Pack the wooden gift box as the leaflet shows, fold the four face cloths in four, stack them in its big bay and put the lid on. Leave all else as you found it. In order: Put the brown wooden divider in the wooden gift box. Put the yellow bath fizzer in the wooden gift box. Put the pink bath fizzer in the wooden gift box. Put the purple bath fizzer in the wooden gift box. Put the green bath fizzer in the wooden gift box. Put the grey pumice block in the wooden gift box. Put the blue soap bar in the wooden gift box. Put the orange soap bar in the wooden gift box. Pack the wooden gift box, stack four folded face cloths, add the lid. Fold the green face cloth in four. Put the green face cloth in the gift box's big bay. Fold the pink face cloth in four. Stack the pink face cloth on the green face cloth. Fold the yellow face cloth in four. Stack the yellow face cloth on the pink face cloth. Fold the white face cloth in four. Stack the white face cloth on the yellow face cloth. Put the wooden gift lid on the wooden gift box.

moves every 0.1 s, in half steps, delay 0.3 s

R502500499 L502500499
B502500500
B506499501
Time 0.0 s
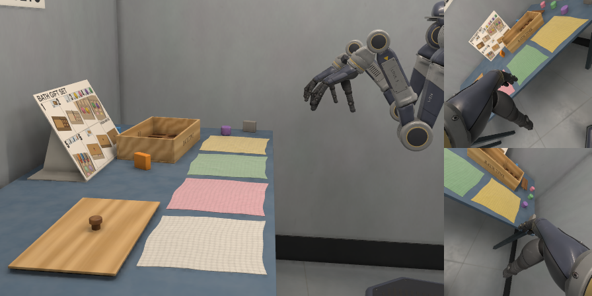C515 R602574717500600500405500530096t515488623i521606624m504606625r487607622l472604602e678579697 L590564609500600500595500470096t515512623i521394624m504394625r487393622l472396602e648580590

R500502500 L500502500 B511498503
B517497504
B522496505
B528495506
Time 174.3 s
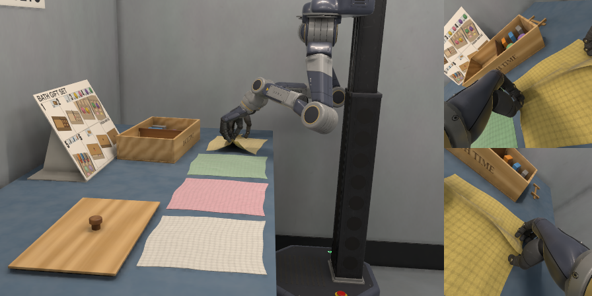C515 R521618739496600495401497516054t515514624i521583626m504583626r487583622l472586609e625577755 L511609688498600506599503484000t514463622i520455624m504450624r488453622l473451609e581574616

R504504499t501483493m500503500
Rt500497499r500502500
Rt500509504
R500502500t499512505
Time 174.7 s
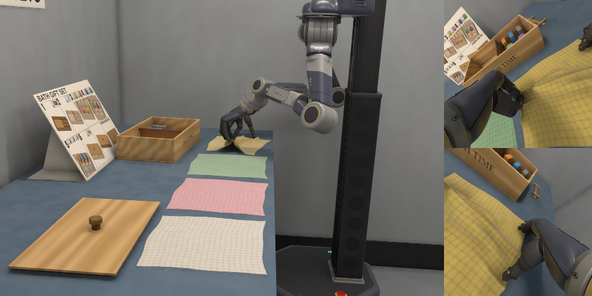C515 R521618739496600495401497516096t515480620i521604625m504605625r487604622l472602603e625577755 L511609688498600506599503484000t514463622i520455624m504450624r488453622l473451609e581574616

hold
Rt500505502
Rt500504501m500499500
Rt500504501
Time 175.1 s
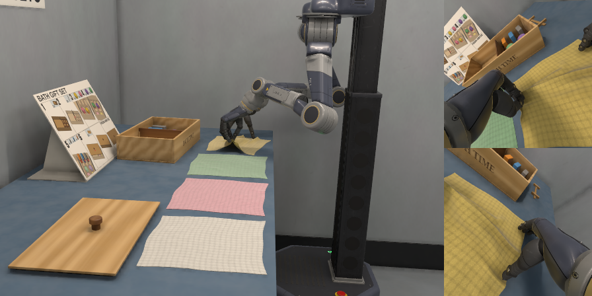C515 R521618739496600495401497516096t515486622i521604625m504605625r487605622l472603603e625577755 L511609688498600506599503484000t514463622i520455624m504450624r488453622l473451609e581574616

Rt500505501
hold
Rt500504501
hold
Rt500504501
hold
hold
hold
hold
Rt500504500
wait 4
Rt501502501
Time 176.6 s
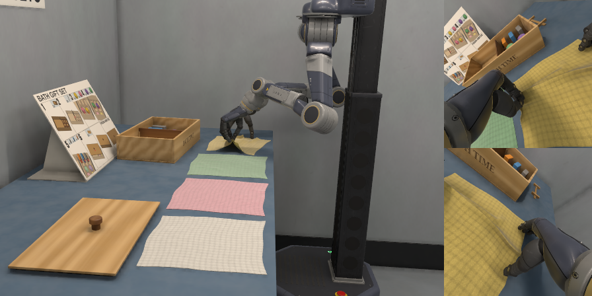C515 R521618739496600495401497516096t515491623i521604625m504604625r487605622l472603603e625577755 L511609688498600506599503484000t514463622i520455624m504450624r488453622l473451609e581574616

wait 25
R500500500
R500498500t500509503i500494501m500495500r500496500l500498501
R500494500t500517502i500485501m500488500r500489500l500492504
R502494500500502500500t500514500m500488500r500489500
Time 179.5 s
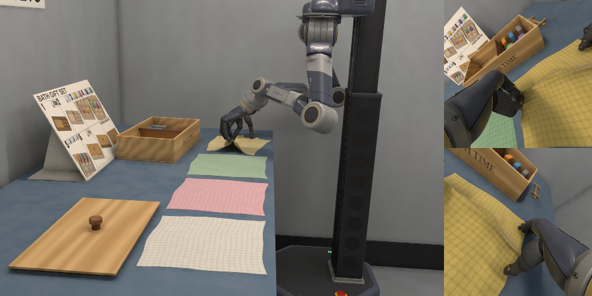C515 R521618739496600495401497516096t515492623i521604625m504604625r487605622l472603603e625577755 L511609688498600506599503484000t514463622i520455624m504450624r488453622l473451609e581574616

R502496500t500507499i500490500m500488500r500489500l500493503
R504498501500502500500t500505499i500490500m500488500r500489500l501492503
R504500499500502500500t499512500i500489500m500488500r500489500l500491502
R504502499500504500500i500489500m500488500r500488500l500485501
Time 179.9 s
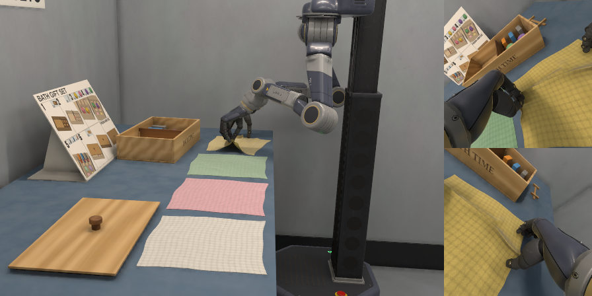C515 R521617739496600495401497517067t516508625i521589626m504591625r487593622l472595607e625577755 L511609688498600506599503484000t514463622i520455624m504450624r488453622l473451609e581574616

R504502499t500504500i500499500m500499500r500493500l500491500
R504502499500502500500t501514497i500492498m500495499r500493500l500493500
R502500499500502500500t500499499i500497499m500499500
R504502499500504500500t501509498i500492499m500495499
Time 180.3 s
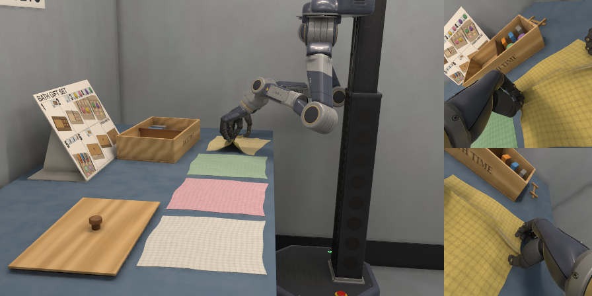C515 R522617739496600495402497519045t515518625i521578626m504578625r487580622l472581609e625577755 L511609688498600506599503484000t514463622i520455624m504450624r488453622l473451609e581574616

Rt500495501i500501501m500498501
R504502501500502500500t500505500i500499500m500499500
R504502501500502500500t499495501i500502501m500499501
R504500499500504500500i500501500
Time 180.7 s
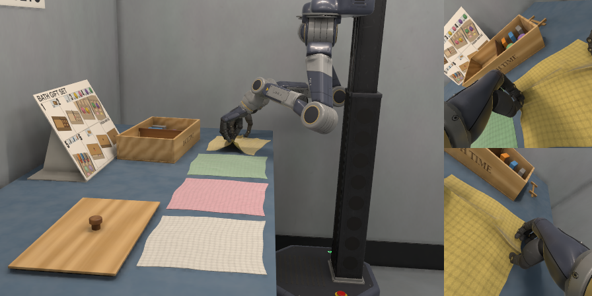C515 R523617739496600495402497521035t515524623i521572625m504575625r487575622l472577609e626576755 L511609688498600506599503484000t514463622i520455624m504450624r488453622l473451609e581574616

R504500499
R504502499500502500500
R504504499500502500500
R502506500
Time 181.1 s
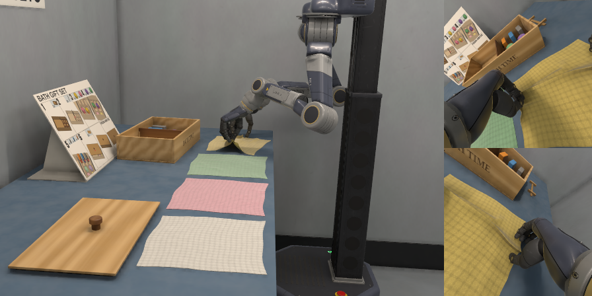C515 R523617739496600495403497523039t515520624i521574625m504574626r487575622l472577609e626576755 L511609688498600506599503484000t514463622i520455624m504450624r488453622l473451609e581574616

R502508500
R500508500
R500508500
hold
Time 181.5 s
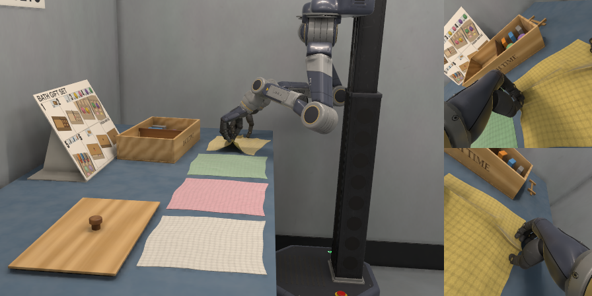C515 R524617739496600495403497524040t515519624i521574625m504574626r487575622l472577609e627576755 L511609688498600506599503484000t514463622i520455624m504450624r488453622l473451609e581574616

R502506500t501501500
Rm500501499
hold
Rm500501500
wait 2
Rt500505500i500496500m500495500r500494500l500496500
hold
Ri500496500m500495500r500494500l500496500
Rt500505500i500496500m500495500r500494500l500495500
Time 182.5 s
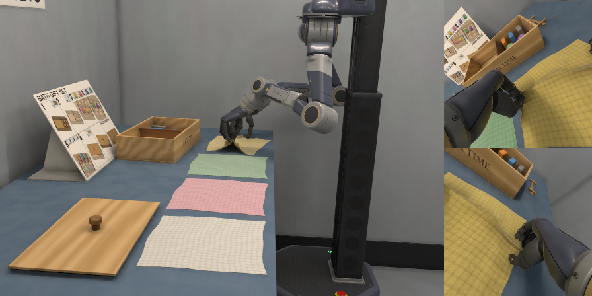C515 R524618739496600495403498524040t515519624i521574625m504575625r487575622l472577609e627576755 L511609688498600506599503484000t514463622i520455624m504450624r488453622l473451609e581574616

Ri500496500m500495500r500494500l500495500
Rt501506500i500496500m500495500r500494500l500495500
Rt501501500i500496500m500495500r500494500l500495500
Ri500496500m500495500r500494500l500494500
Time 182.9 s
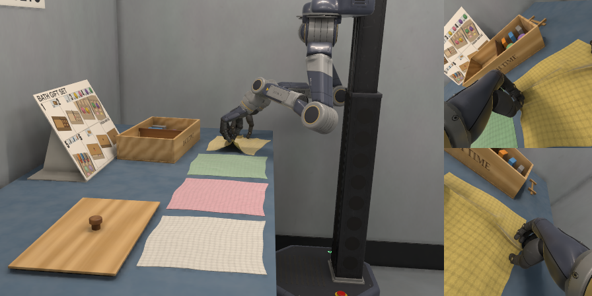C515 R524618739497600495403498524034t514520624i521569625m504569625r487568622l472572609e627576755 L511609688498600506599503484000t514463622i520455624m504450624r488453622l473451609e581574616

Ri500496500m500495500r500494500l500494500
Ri500496500m500495500r500494500l501494500
Ri500496500m500495500r500494500l501494500
Ri500495500m500495500r500494500l500494500
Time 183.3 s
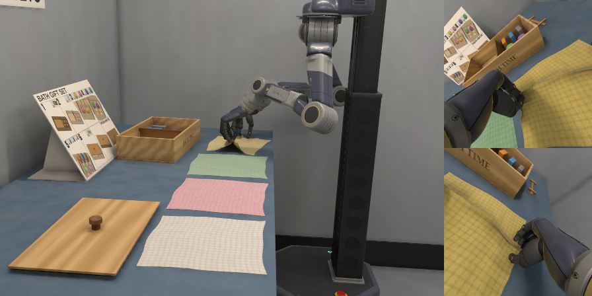C515 R524618739497600495403498524028t515520625i521564625m504563625r487560622l472565609e627576755 L511609688498600506599503484000t514463622i520455624m504450624r488453622l473451609e581574616

Ri500495500m500495500r500494499l500494500
Ri500495500m500494500r500494499l500494500
Ri500495500m500494500l500494500
Ri500495500m500498499l500495500
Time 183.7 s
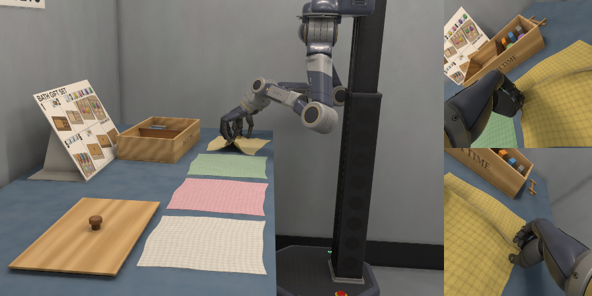C515 R524618739496600495403498524023t515520625i521559625m504557626r487553622l472558610e627576755 L511609688498600506599503484000t514463622i520455624m504450624r488453622l473451609e581574616

Ri500495500
Ri500495499
Rt500507499i500498499m500499499
Rt501519496i499493497m500495498
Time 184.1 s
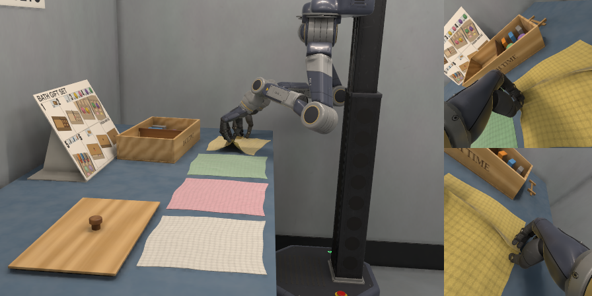C515 R523618739496600496403497524018t515521625i521553626m504554626r487547621l472550610e627576755 L511609688498600506599503484000t514463622i520455624m504450624r488453622l473451609e581574616

Rt503532491i498488495m500491497
Rt504537485i498484492m501490495
Rt504529487i499483492m501492496
Rt504530486i500482491m501491496
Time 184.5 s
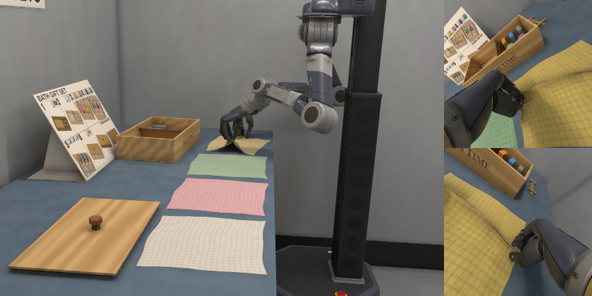C515 R524618739496600495403497524003t515531623i521547624m504551624r487547621l472549610e627576755 L511609688498600506599503484000t514463622i520455624m504450624r488453622l473451609e581574616

hold
Rm500490496
Rt504531486i497481490
hold
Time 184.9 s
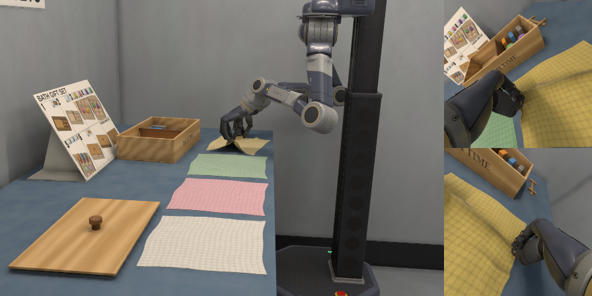C515 R524618739496600495403497524000t515535623i521547625m505549624r487547621l472549610e627576755 L511609688498600506599503484000t514463622i520455624m504450624r488453622l473451609e581574616

Rm497490495
Rt503532485i497481490m497489495
hold
R500504500
R500500500
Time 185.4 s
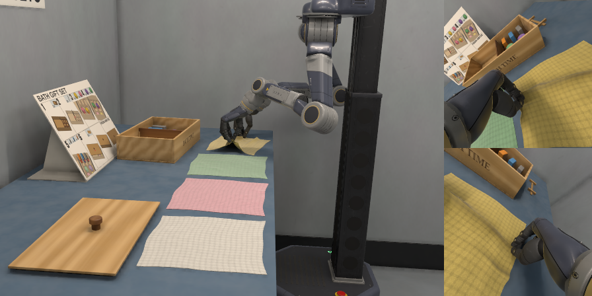C515 R524618739496600495403497524000t516535623i522547625m508549625r487547621l472549610e627576755 L511609688498600506599503484000t514463622i520455624m504450624r488453622l473451609e581574616

R500494500m501491495
R500488500
R500484500
R498482501500496500500
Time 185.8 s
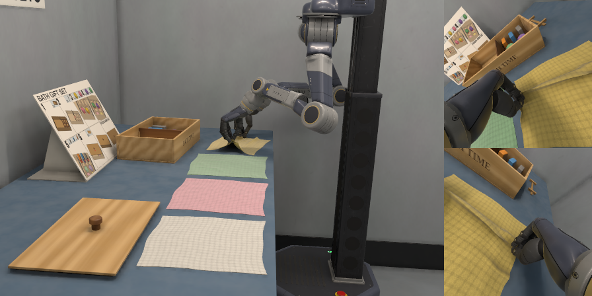C515 R524618739496600495403498524000t516536623i521548625m504546625r487547621l472549610e627576755 L511609688498600506599503484000t514463622i520455624m504450624r488453622l473451609e581574616

R493478502500494500500
R491474502500492500500
R491478502500490500500
R493484502500492502500
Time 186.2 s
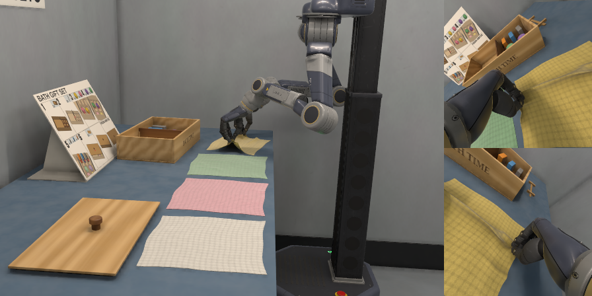C515 R523614739496600495403497523000t516536623i521548625m504546625r487547621l472549610e626576755 L511609688498600506599503484000t514463622i520455624m504450624r488453622l473451609e581574616

R496490501
hold
hold
hold
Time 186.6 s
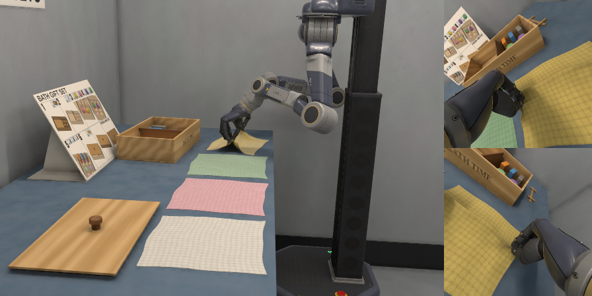C515 R521609739496600495401497517000t516536623i521548625m504546625r487547621l472549610e624577756 L511609688498600506599503484000t514463622i520455624m504450624r488453622l473451609e581574616

hold
R498494501 L500492500
R496484501 L498484500
R493474502 L496474501
R489468501 L495466503
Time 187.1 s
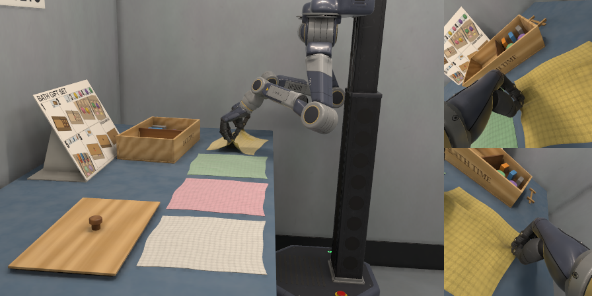C515 R521609739496600495401497516000t516536623i521548625m504546625r487547621l472549610e623577756 L511609688498600505599503484000t514463622i520455624m504450624r488453622l473451609e581574616

R487464503 L493462502
R487464503 L491462502500500502500
R484466504 L487466503
R481468503 L481468503e505522555
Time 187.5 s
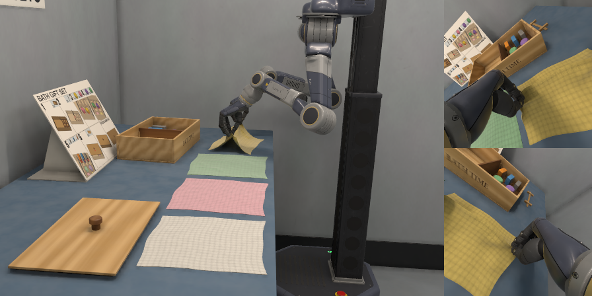C515 R519602740496600495401497516000t516536623i521548625m504546625r487547621l472549610e619579756 L510602688498600506599503484000t514463622i520455624m504450624r488453622l473451609e580575619

R476472504 L476470504e507524570
R474472506 L476472504e501518568
R474472506 L476474504
R474474504 L476476504
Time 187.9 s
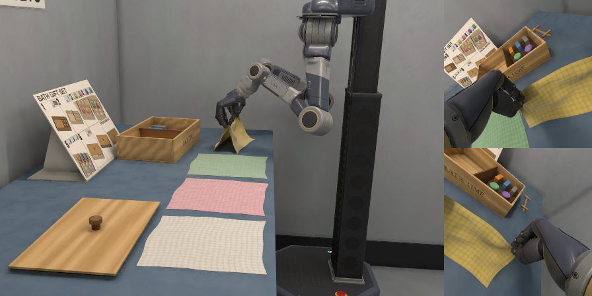C515 R515594740496600495401497516000t516536623i521548625m504546625r487547621l472549610e611581756 L506594689497600506599504484000t514463622i520455624m504450624r488453622l473451609e580579627

R479480501 L479478503
R487484501 L483482502
R495492503
R500498502
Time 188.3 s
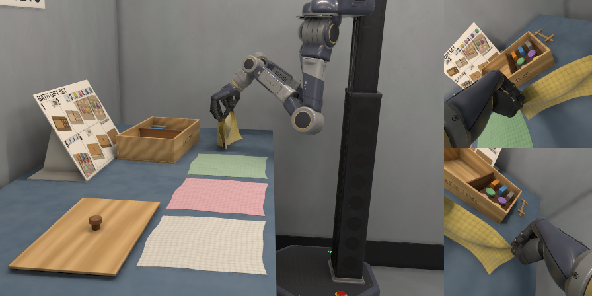C515 R509588741496600495401497516000t516536623i521548625m504546625r487547621l472549610e599583757 L501589690497600505599503483000t514463622i520455624m504450624r488453622l473451609e575581635

L502500500
hold
hold
hold
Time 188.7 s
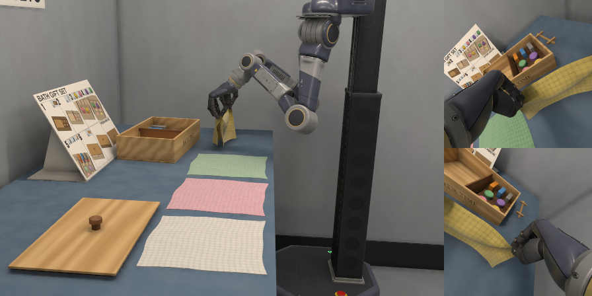C515 R507587742496600495401497516000t516536623i521548625m504546625r487547621l472549610e596583758 L499587690497600505599504484000t514463622i520455624m504450624r488453622l473451609e569579633

hold
hold
hold
hold
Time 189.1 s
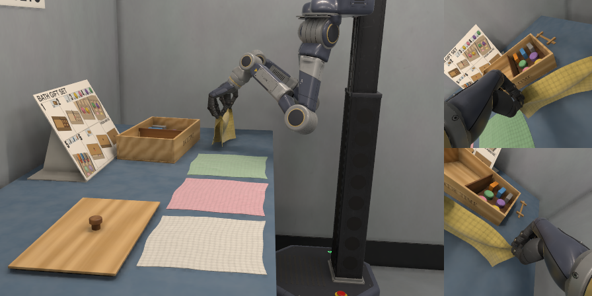C515 R507587742496600495401497516000t516536623i521548625m504546625r487547621l472549610e596583758 L499587690497600505599504484000t514463622i520455624m504450624r488453622l473451609e569579633

hold
hold
hold
hold
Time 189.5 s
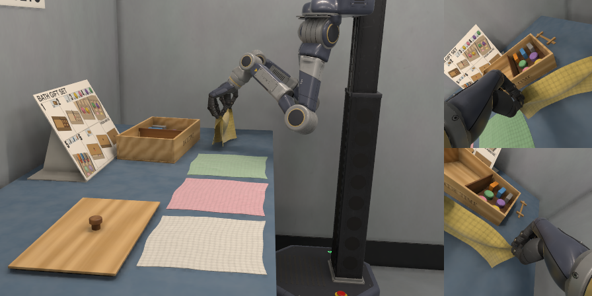C515 R507587742496600495401497516000t516536623i521548625m504546625r487547621l472549610e596583758 L499587690497600505599504484000t514463622i520455624m504450624r488453622l473451609e569579633

hold
hold
hold
hold
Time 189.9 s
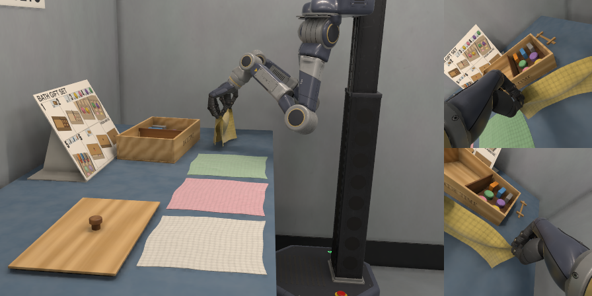C515 R507587742496600495401497516000t516536623i521548625m504546625r487547621l472549610e596583758 L499587690497600505599504484000t514463622i520455624m504450624r488453622l473451609e569579633

hold
hold
hold
hold
hold
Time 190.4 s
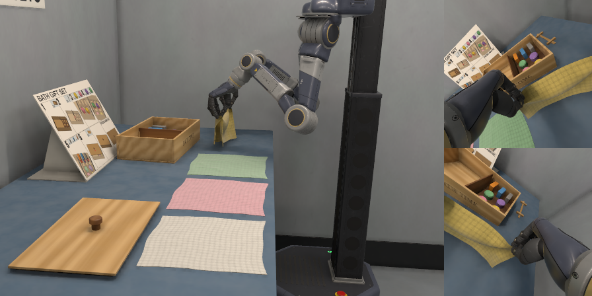C515 R507587742496600495401497516000t516536623i521548625m504546625r487547621l472549610e596583758 L499587690497600505599504484000t514463622i520455624m504450624r488453622l473451609e569579633

hold
Le506504510
Le516510525
Le521512532
Le521510530
Le518508527
R504504499 L505504497
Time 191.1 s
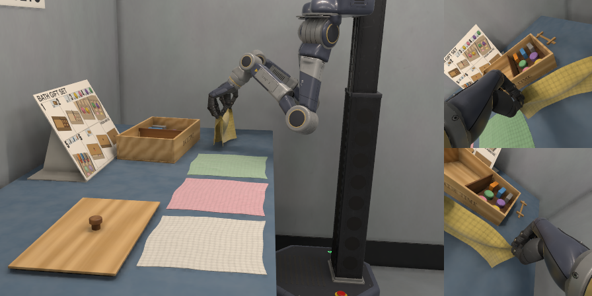C515 R507587742496600495401497516000t516536623i521548625m504546625r487547621l472549610e596583758 L499587690497600505599504484000t514463622i520455624m504450624r488453622l473451609e571580635

R510508501502500500500 L509508496
R519512499501500502500 L516514494501500502500
R527518499501500504500 L526518494501500504500
R533520498500500506500 L533520494500500506500
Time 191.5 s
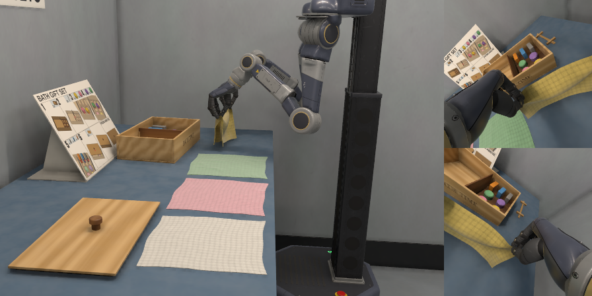C515 R508587742496600495401497516000t516536623i521548625m504546625r487547621l472549610e596583758 L499587690497600505599504483000t514463622i520455624m504450624r488453622l473451609e575582641

R536522497500500506500 L534522494500500506500
R536524495500500506500 L535522492500500506500
R537526493502500507500 L537524493500500508500
R535526492502500507500 L537526493500500508500e591460540
